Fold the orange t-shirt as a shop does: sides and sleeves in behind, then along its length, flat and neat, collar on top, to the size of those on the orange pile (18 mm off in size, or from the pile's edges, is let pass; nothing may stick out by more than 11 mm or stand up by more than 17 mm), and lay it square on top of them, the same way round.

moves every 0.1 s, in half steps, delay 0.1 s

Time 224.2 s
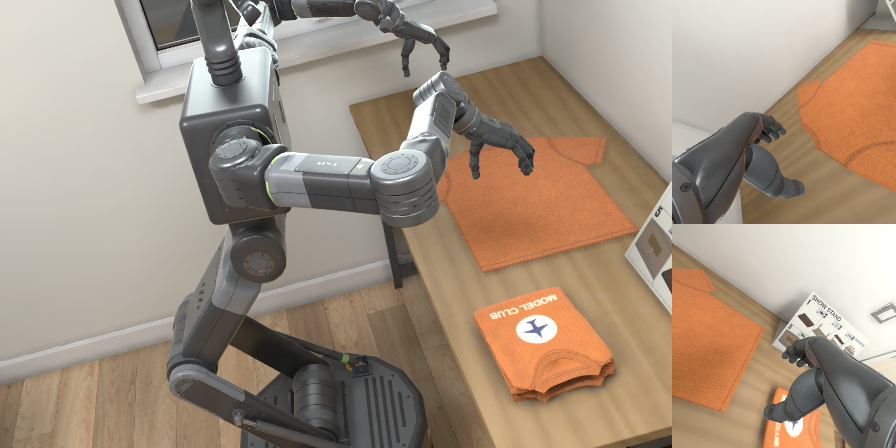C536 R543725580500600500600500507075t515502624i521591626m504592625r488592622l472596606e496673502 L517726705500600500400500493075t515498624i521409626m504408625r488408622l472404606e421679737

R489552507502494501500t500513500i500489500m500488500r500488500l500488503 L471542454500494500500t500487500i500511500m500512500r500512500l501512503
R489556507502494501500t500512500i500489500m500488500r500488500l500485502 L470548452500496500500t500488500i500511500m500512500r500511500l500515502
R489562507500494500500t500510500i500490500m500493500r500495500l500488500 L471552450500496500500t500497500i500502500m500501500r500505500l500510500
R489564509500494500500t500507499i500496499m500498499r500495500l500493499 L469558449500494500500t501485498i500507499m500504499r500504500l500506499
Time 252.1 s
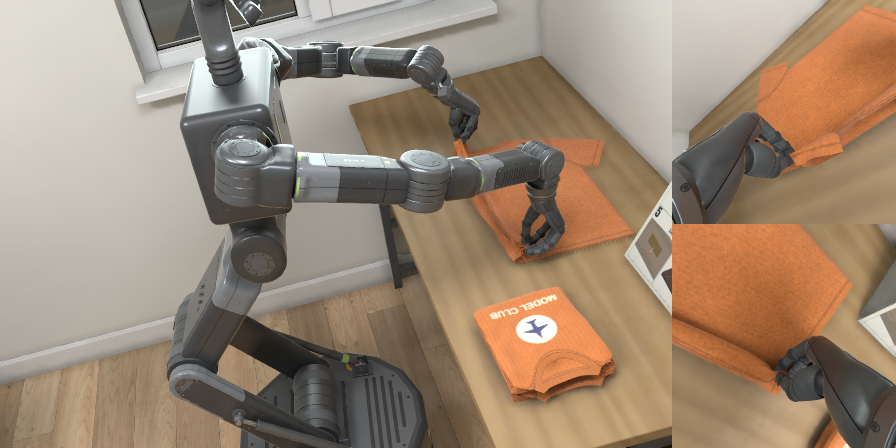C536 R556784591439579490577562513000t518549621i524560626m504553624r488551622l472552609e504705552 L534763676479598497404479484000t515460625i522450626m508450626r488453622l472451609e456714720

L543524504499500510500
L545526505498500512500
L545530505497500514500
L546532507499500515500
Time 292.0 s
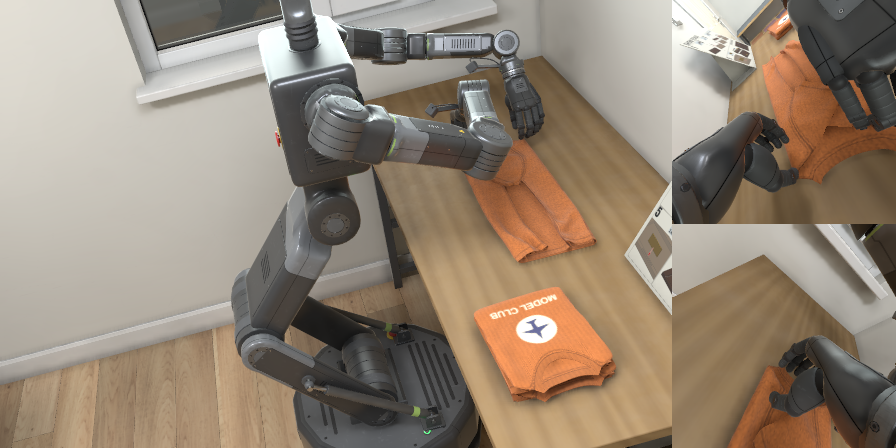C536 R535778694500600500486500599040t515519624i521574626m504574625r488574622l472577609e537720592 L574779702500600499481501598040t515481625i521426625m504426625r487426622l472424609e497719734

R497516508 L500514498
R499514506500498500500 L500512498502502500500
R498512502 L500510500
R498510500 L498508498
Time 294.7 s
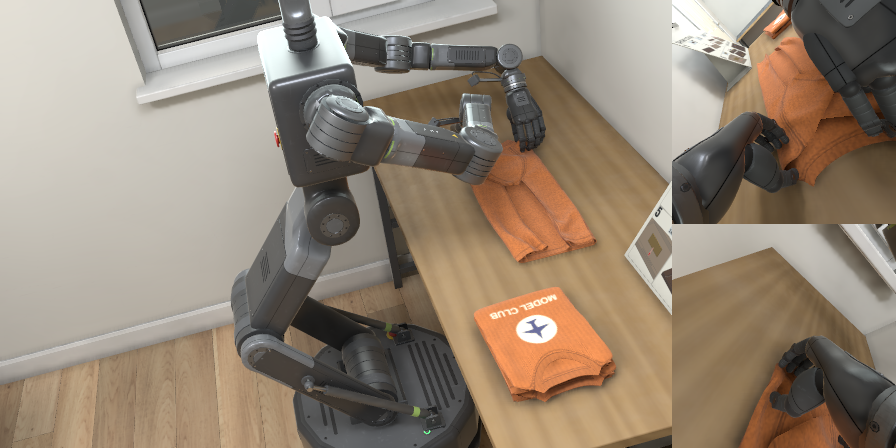C536 R535788695500600500483500599040t515519624i521574626m504574625r488574622l472577609e533725596 L574788700501600496484504599040t515482625i521426625m504427625r487426622l472424609e499723729

L496504499500500500500t501498500
Rt501499501 Li500499501m500497501
Ri499500500
Li500499500
Rt500502500i500497500m500497500r500497500l500497500 Lt500497500i500503500m500501501r500503500l500504500
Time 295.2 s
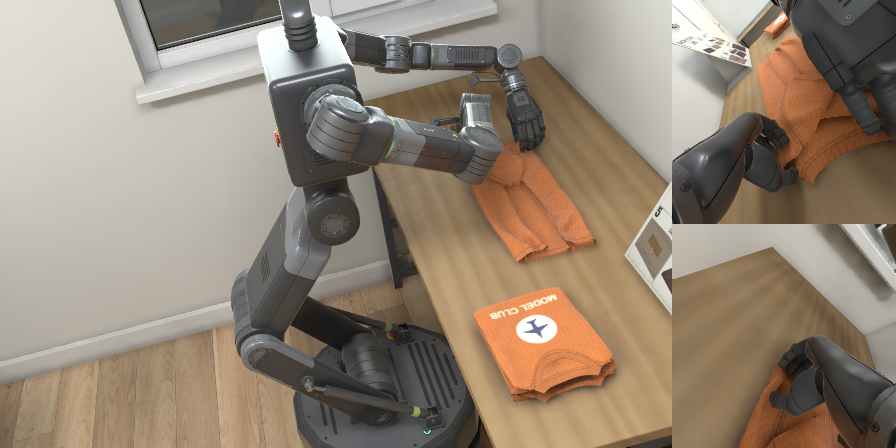C536 R535788695500600499483501599040t515520625i521574626m504574625r488574622l472577609e533724596 L574788700501600495484505599039t515480624i521426626m504426625r487426622l472424609e499723729

R499504496498500500500t500505500i500495500m500495500r500495500l500495500 Lt500495500i500506500m500504500r500506500l500506500
R498504498496500499500i500495500m500495500r500495500l500495500 Lm500505500
Rt500505500i500494500m500495500r500495500l500495500 L498506500t500495500i500507500m500505500r500506500l500505500
Rt500505500i500494500m500495500r500495500l500495500 Lt500496500i500507499m500505500r500506500l500505500
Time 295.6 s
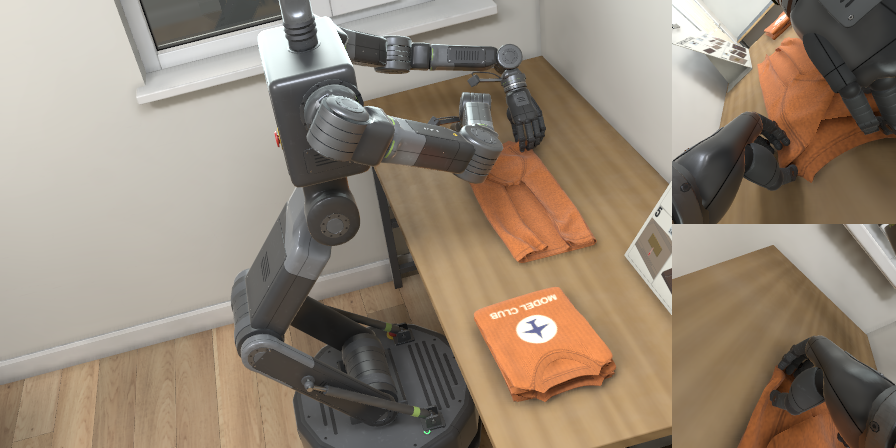C536 R535788695500600497483503598033t515522625i521569626m504569625r488569622l472572609e533724597 L574788700501600495484505599031t515476624i521431626m504430625r487431622l472429609e499723729

Rt500506500i500494500m500495500r500495500l501495500 Lt500496500i500508499m500505500r500506500l501505500
Rt500507500i500494500m500495500r500495500l501495500 L496506501t500496500i500507499m500505500r500506500l501505500
Rt500507500i500494500m500495500r500495500l500495500 Lt500495500m500504500r500506500l500505500
Rt500508499i500494500m500495500r500495500l500495500 Lt500495500i500505500m500504501r500506500l500504500
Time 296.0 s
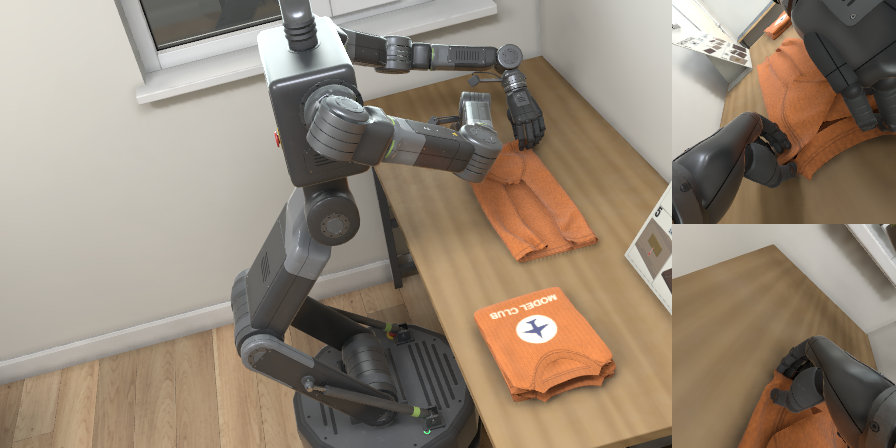C536 R535788695500600497483503598023t515525625i521562626m504563625r488563622l473565609e533724597 L574788700501600495484505599020t515472625i521438625m504436625r487439622l473436609e499723729

Rt500503499i500494500m500495500r500495500l500495500 Lt500495500i500505500m500504501r500506500l500504500
Ri500493500m500495500r500495500l500495500 Lt500495500i500505500m500504500r500506500l500505500
R498504498i500493500m500494500r500495500l500495500 Lt499494500i500507500m500505500r501506500
Ri500493499m500494500r500495500l500495500 Lt499494500i500507500m500505500r501506500l500505500
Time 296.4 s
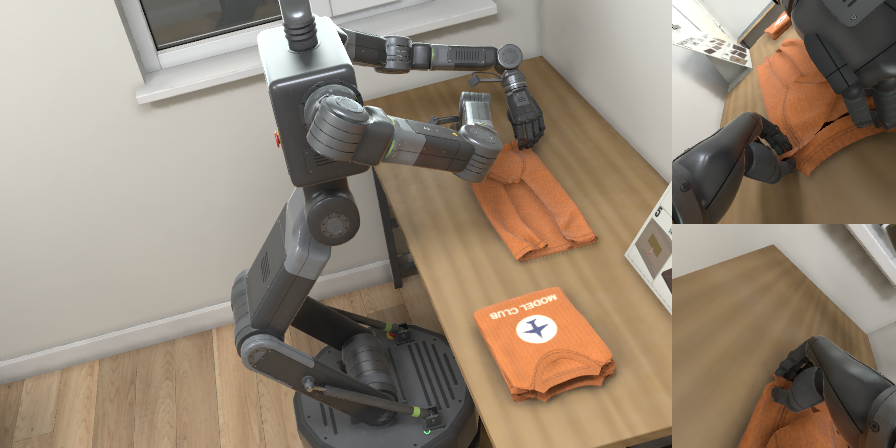C536 R535788695500600497483503598015t514526625i521555626m504558626r488557622l472559609e533724597 L574788700501600495484505599011t516467625i521441626m504440625r487447622l472442609e499723729

Rt501502500i500493498m500494499r500495500l500495500 L495506503t500493499i500503499m500505500r500506499l500505500
Rm500494499r500495500l500495500 L495506503t500492499m500506499l500505500
Rm500494500r500495500l500495500 Lt500492499m500504499l500505500
Rm500494500r500496500l500495500 Lt500496499i499504499m500502499r500498500l500502500
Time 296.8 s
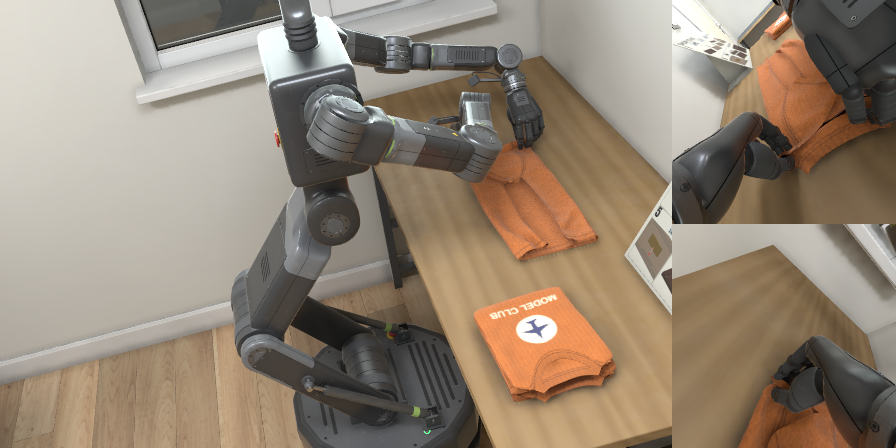C536 R535788695500600498483502598009t514526625i521549625m504551626r487551622l472553609e533724597 L574788700501600495484505599004t515463625i521443626m504444626r487453621l472448609e499723729

Rt502518496i499493498m500497498 Lt501483494i499511497m500505498r500499500l500501500
Rt504532489i499486494m501494495 Lt503470486i498518493m501509496
Rt505541482i498481490m501491493 Lt505462480i498522490m501512495
Rt506538483i499481490
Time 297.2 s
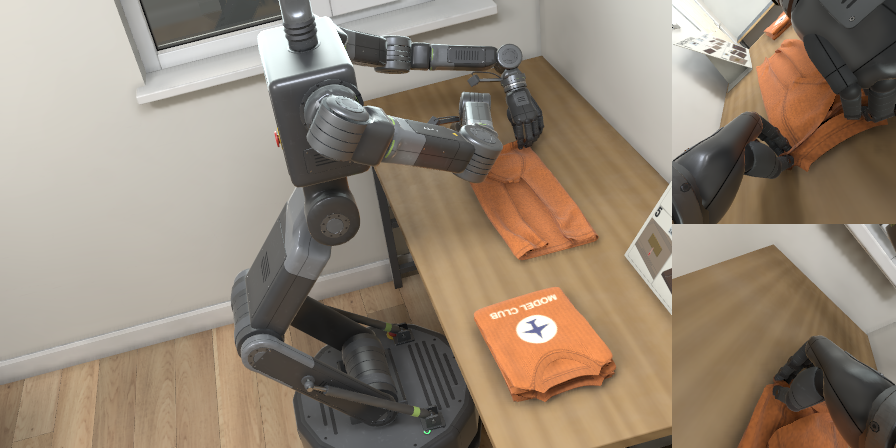C536 R535788695500600497483503598003t513530624i518547624m504549625r487548622l472549609e533724597 L574788700501600495484505599000t515461625i520445626m504445625r487452621l472449609e499723729

Rm502490495
Rt506537483i498480490 Li497522490l500501500
Rt506537483m501489495 Lr500501500
Lm500510495
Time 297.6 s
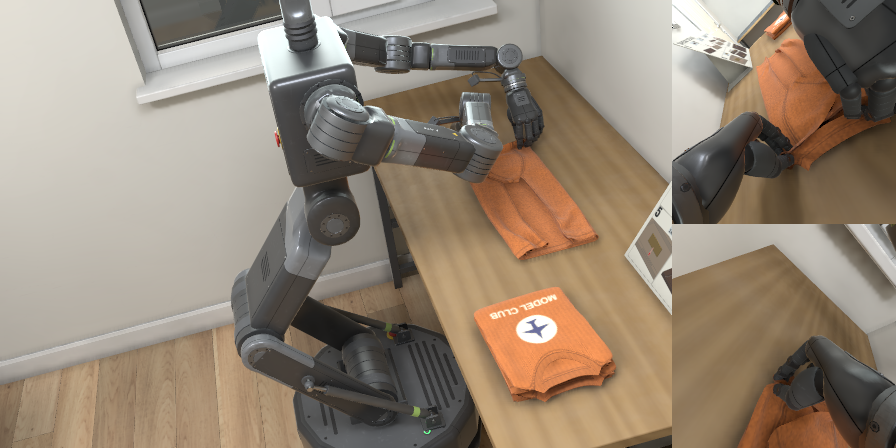C536 R535788695500600498483503598001t514532624i521547625m508549625r487548622l472548609e533724597 L574788700501600495483505598000t516460625i523445626m504446625r487452621l472450609e499723729

Rt506538482 L496504499t504463480l501501500
R499498496 L496500497504500501500m501510495
R499490492 L497492495i496522490
R500482488504500501500m497488494 L497484491506500501500
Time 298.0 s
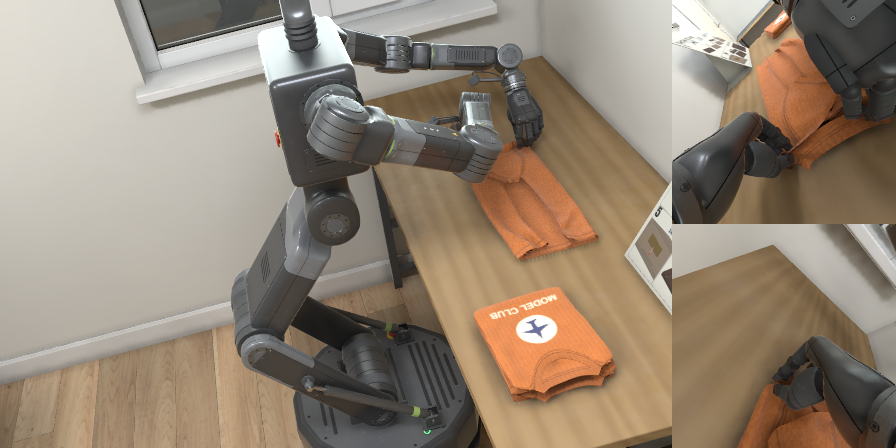C536 R535788695500600497483503598001t514532624i521547624m508549626r487547622l472548609e533724597 L574788700501600496483504599000t516460625i523445626m504447625r487453621l473451609e499723729

R500474486 L498476488506500501500
R501466482506502501500 L501468482506500501500m500510495
R499460480506502501500t506538482 L501462480506500501500
R502456474508500501500 L502456476508500501500
